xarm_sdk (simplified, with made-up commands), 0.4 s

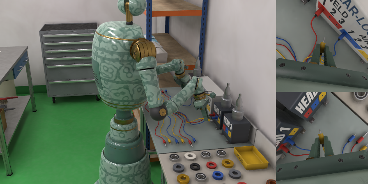R 394 -326 98, 23 -29 -93, -75 -67 2, 12. L 475 87 98, 37 6 -93, 32 -94 7, 12. Base. Camera -472 -1634 908, 30 87 -39, 94 -33 0
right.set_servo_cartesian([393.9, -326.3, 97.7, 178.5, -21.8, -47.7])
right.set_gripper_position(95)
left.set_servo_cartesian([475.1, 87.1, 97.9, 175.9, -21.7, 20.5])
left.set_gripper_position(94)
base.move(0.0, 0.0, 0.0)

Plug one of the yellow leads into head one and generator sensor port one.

right.set_servo_cartesian([414.3, -308.7, 96.8, 178.8, -21.6, -30.6])
right.set_gripper_position(1)
left.set_servo_cartesian([479.2, 18.2, 97.7, 174.0, -21.9, 6.7])
left.set_gripper_position(0)
base.move(0.1, 0.0, 0.0)
